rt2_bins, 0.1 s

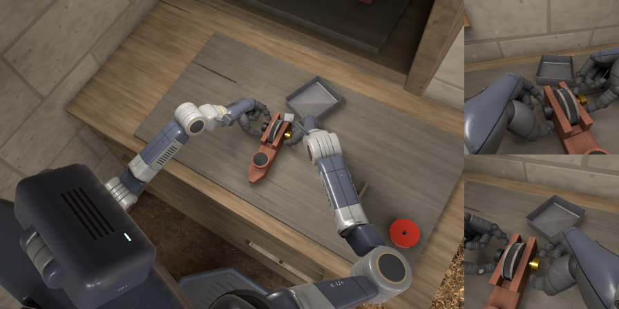R 583 14 59, -19 55 -81, 98 9 -17, 21, tips 15 22 124, 15 72 125, 6 44 73, -10 40 65, -21 39 58. L 571 101 61, 15 -56 -82, -99 -10 -11, 23, tips 15 -20 124, 15 -74 126, 6 -43 73, -10 -40 65, -22 -40 58. Base. Camera 96 -312 1165, 28 35 -89, 56 -82 -14

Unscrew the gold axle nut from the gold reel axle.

0 128 128 128 125 149 127 217 128 128 128 128 128 128 128 128 128 128 128 128 128 128 128 128 128 129 130 107 128 212 128 128 128 128 128 128 128 128 128 128 128 128 128 128 128 128 128 128
